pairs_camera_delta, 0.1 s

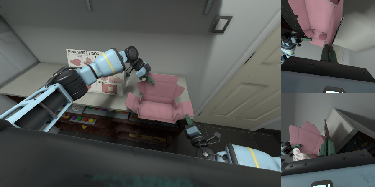R 273 138 576, -2 -64 77, 61 60 52, 2. L 74 -68 608, 63 65 44, 17 -66 74, 3. Base. Head 9 49. Camera 1418, 0 -66 -75

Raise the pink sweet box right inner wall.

R: position x=-19 y=-15 z=-10 rotation rx=-2.5 ry=+12.4 rz=-10.9 grip=-2 | L: position x=+1 y=+1 z=+0 rotation rx=+0.0 ry=-0.1 rz=-0.2 grip=-3 | base forward=+0 left=+0 turn_left=+0.0
